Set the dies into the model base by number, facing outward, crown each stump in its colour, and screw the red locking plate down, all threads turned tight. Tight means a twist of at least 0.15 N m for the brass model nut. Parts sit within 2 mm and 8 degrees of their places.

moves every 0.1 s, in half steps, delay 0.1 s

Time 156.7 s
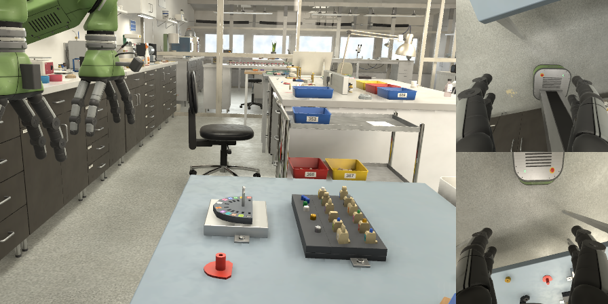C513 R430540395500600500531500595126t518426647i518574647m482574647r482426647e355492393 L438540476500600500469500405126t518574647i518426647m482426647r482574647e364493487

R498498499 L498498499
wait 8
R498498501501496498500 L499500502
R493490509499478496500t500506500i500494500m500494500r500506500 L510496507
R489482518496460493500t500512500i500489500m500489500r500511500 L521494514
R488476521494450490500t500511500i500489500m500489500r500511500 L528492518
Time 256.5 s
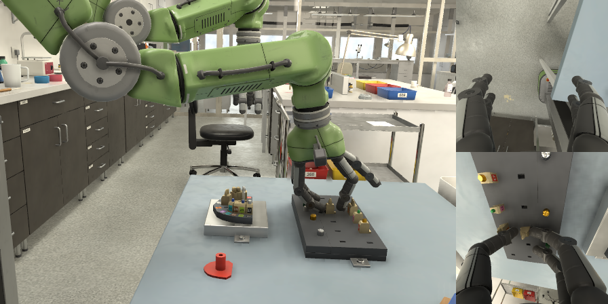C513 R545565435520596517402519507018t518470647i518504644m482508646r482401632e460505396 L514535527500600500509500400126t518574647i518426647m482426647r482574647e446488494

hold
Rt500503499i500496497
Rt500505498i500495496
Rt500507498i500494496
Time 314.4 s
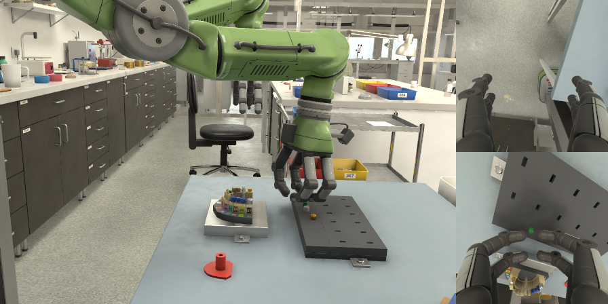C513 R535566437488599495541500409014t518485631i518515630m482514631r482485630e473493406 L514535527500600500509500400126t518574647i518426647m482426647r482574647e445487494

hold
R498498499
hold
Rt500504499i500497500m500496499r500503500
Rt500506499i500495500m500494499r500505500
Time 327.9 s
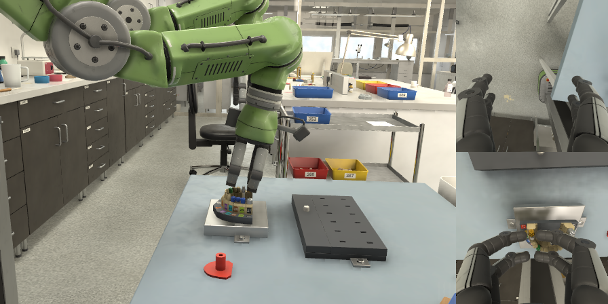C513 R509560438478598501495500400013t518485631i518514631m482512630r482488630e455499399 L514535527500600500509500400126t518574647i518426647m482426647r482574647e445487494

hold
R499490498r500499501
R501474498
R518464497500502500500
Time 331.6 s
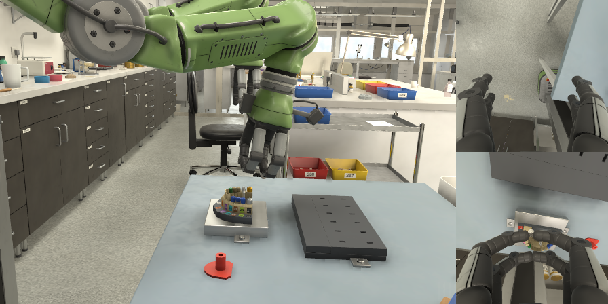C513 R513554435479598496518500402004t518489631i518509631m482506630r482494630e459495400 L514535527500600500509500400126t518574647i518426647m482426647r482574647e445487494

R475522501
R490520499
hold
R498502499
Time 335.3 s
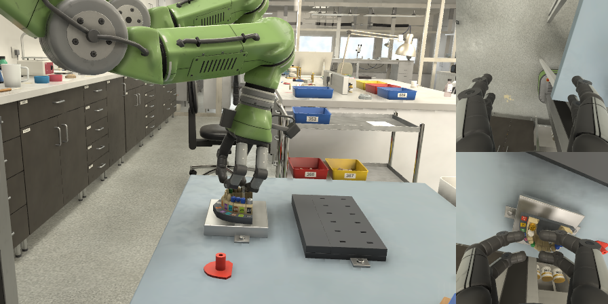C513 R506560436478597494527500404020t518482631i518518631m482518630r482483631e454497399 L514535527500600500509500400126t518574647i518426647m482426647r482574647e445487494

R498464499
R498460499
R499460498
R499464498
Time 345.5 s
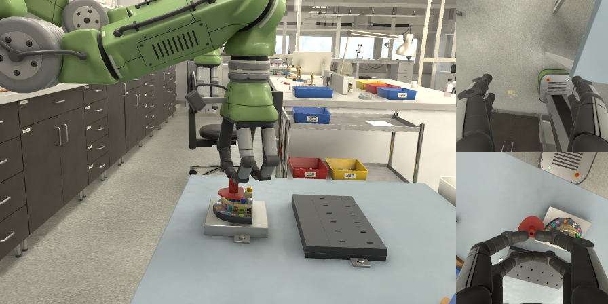C513 R510549412500600499467501594007t518488631i518511631m482506630r482495630e435504403 L488535541500600500508500400126t518574647i518426647m482426647r482574647e419487509

R514500581502498501500
R510500567
R508502554
R505506535
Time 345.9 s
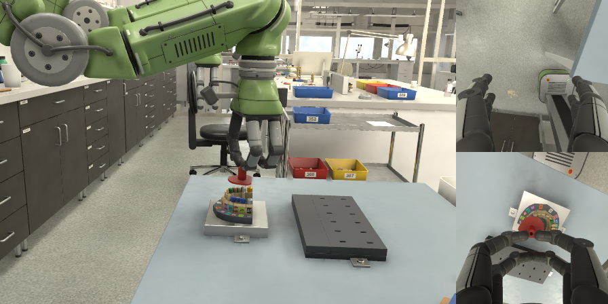C513 R514549428499600499466500594007t518488631i518511631m482506630r482495630e440502409 L488535541500600500508500400126t518574647i518426647m482426647r482574647e419487509

R503510518
R500508506
R498502499
hold
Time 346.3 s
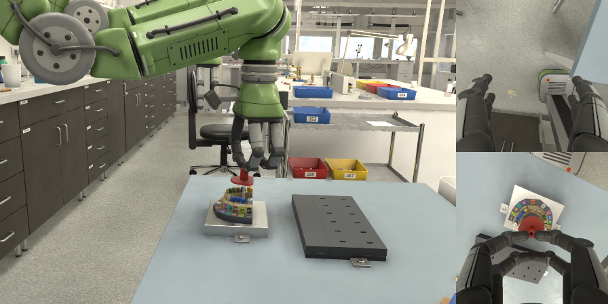C513 R515551432499600500466500594007t518488631i518511631m482506630r482495630e442502411 L488535541500600500508500400126t518574647i518426647m482426647r482574647e419487509

hold
R498498499500498500500
hold
hold
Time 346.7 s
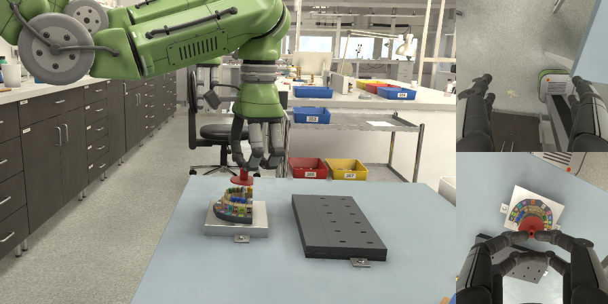C513 R514551432499600500465500594007t518488631i518511631m482506630r482495630e442502411 L488535541500600500508500400126t518574647i518426647m482426647r482574647e419487509

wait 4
R499500498498500499500
R499504498496500499500
R498508499494502498500
R498510499
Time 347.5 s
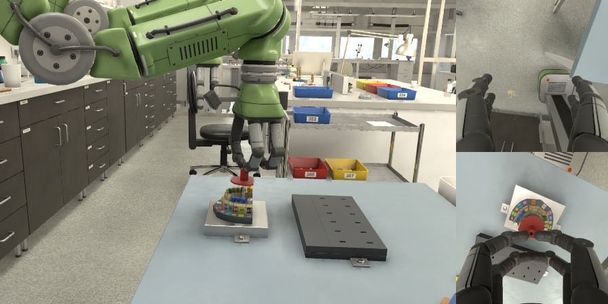C513 R515551432499600498465501594007t518488631i518511631m482506630r482495630e442502411 L488535541500600500508500400126t518574647i518426647m482426647r482574647e419487509

R498508499
R496508499
R496510499
R496510499502498499500
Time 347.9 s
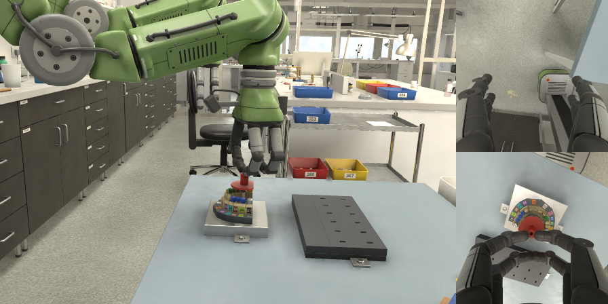C513 R515553432500600497466503594007t518488631i518511631m482506630r482495630e441502412 L488535541500600500508500400126t518574647i518426647m482426647r482574647e419487509

R499510498
R499510498504500499500
R498510499
R499510498
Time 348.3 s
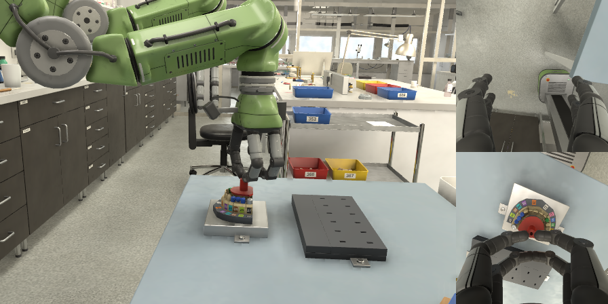C513 R514556432500600498466502594007t518488631i518511631m482506630r482495630e441503411 L488535541500600500508500400126t518574647i518426647m482426647r482574647e419487509

R498510499502500501500
R498510499
R498510499
R496510499
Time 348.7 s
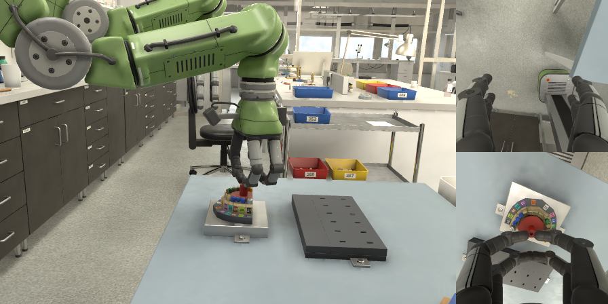C513 R515558432500600500466500594007t518488631i518511631m482506630r482495630e441503411 L488535541500600500508500400126t518574647i518426647m482426647r482574647e419487509

R498510499
R498510499
R498508499
hold
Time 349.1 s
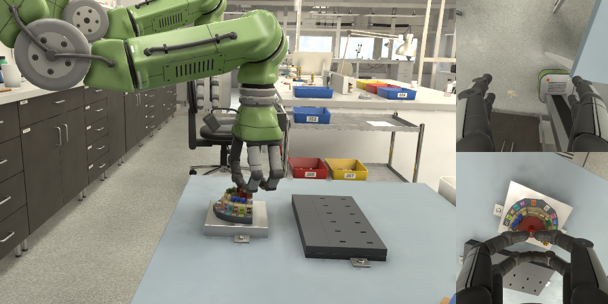C513 R514560432500600500466500594007t518488631i518511631m482506630r482495630e440504411 L488535541500600500508500400126t518574647i518426647m482426647r482574647e419487509

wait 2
Rt500503498i500494497m500495498r500505498
Rt500501500i500499500m500499500r500501500
Rt500499500i500501500m500501500r500499500
Rt500498500i500502500m500501499r500499499
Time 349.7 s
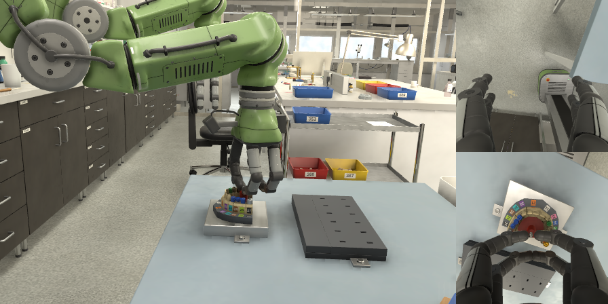C513 R514561432500600500466500594007t518488631i518511632m482507631r482494631e440504411 L488535541500600500508500400126t518574647i518426647m482426647r482574647e419487509

Rt500497500i500503500m500502499r500498499
Rt500494500i500506500m500508500r500491500
Rt500495499m500509500r500490500
Rt500498499i500503499
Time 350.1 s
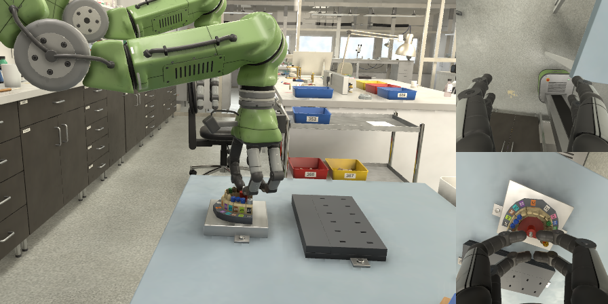C513 R514561432500600500466500594015t518484631i518515631m482511630r482489631e440504411 L488535541500600500508500400126t518574647i518426647m482426647r482574647e419487509

hold
Rm500502500
R499492498
R499480498
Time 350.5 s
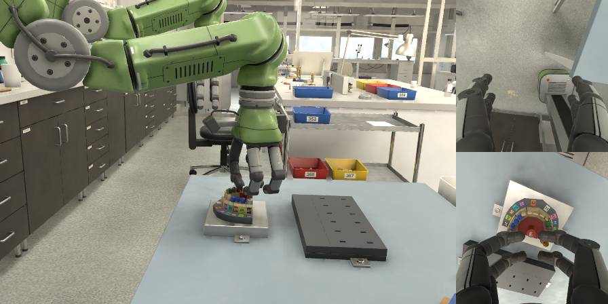C513 R514561432500600500466500594018t518483631i518517631m482517630r482483631e440504411 L488535541500600500508500400126t518574647i518426647m482426647r482574647e419487509

R498468499
R498460499
R498464499
hold
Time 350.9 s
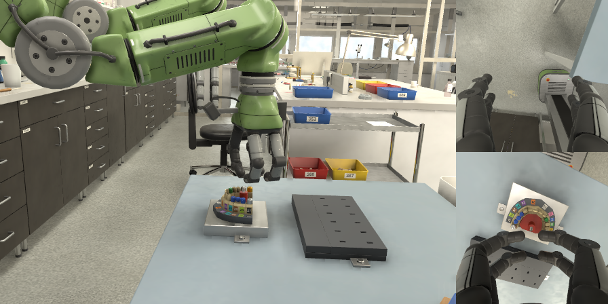C513 R515554432500600500466500594018t518483631i518517631m482517630r482483631e441503411 L488535541500600500508500400126t518574647i518426647m482426647r482574647e419487509

R498494499
hold
hold
Rt500498502i500502502m500502502r500498502
R497498497t500488510i500512510m500512510r500488510
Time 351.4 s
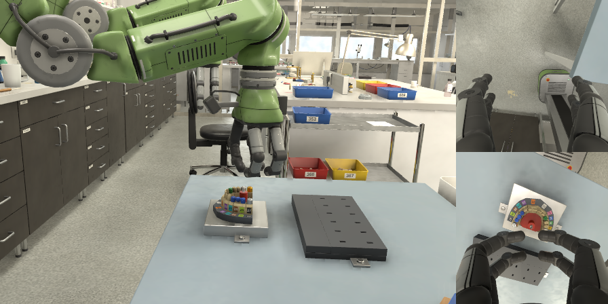C513 R515553432500600500466500594018t518483631i518517631m482517630r482483631e441502411 L488535541500600500508500400126t518574647i518426647m482426647r482574647e419487509

Rt500468517i500533517m500533517r500467517
Rt500456514i500548514m500548514r500452514
Rt500457506i500544506m500544506r500456506
hold
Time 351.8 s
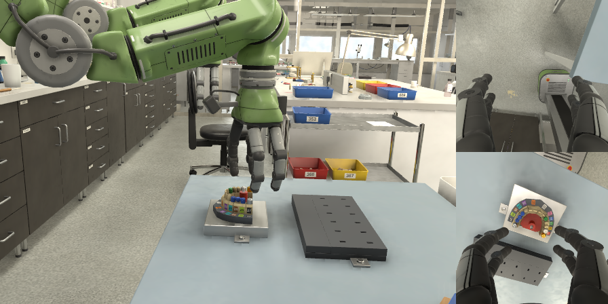C513 R514553432500600500466500594093t518446648i518555649m482555648r482445649e441502411 L488535541500600500508500400126t518574647i518426647m482426647r482574647e419487509

Rt500487498i500512498m500512498r500488498
hold
hold
R493500479t500505500i500497500m500497500r500502500
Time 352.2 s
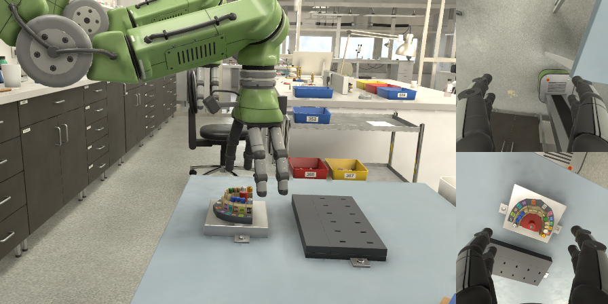C513 R514553432500600500466500594126t518427647i518573647m482573647r482427647e441502411 L488535541500600500508500400126t518574647i518426647m482426647r482574647e419487509

R489500457t500513500i500492500m500491500r500508500
R483500435500502500500t500513500i500488500m500488500r500511500
R478498417t500510500i500489500m500489500r500510500
R474500395500504500500t500506500i500489500m500489500r500510500
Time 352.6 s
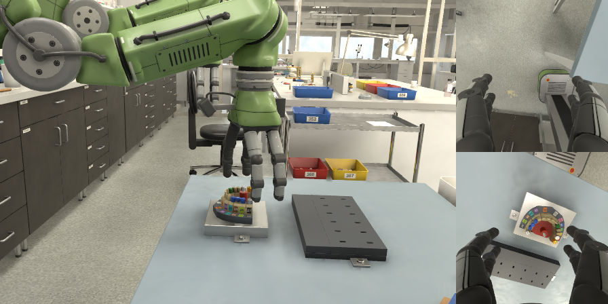C513 R512553422500600500466500594108t518439647i518563647m482563647r482436647e438504408 L488535541500600500508500400126t518574647i518426647m482426647r482574647e419487509

R470500377500504500500t500504500i500489500m500489500r500510500
R469500368500504500500t500504500i500489500m500489500r500510500
R465500365t500505500i500489500m500489500r500510500
R465500365498504501500t500507500i500489500m500489500r500510500
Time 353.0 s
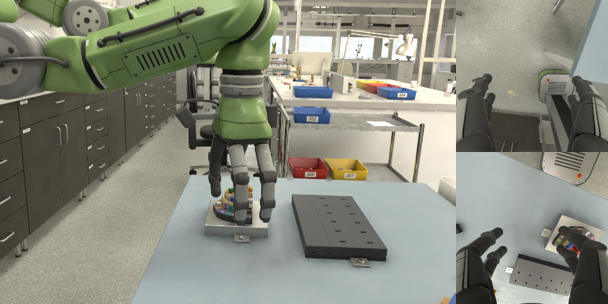C513 R506553398500600501469499595089t518445647i518550647m482550647r482447647e431506401 L488535541500600500508500400126t518574647i518426647m482426647r482574647e419487509

R463500365498504501500t500508500i500489500m500488500r500510500
R459500366498504501500t500508500i500489500m500488500r500511500
R455500371498504499500t500508500i500488500m500488500r500511500
R455500381498504499500t500508500i500488500m500488500r500511500
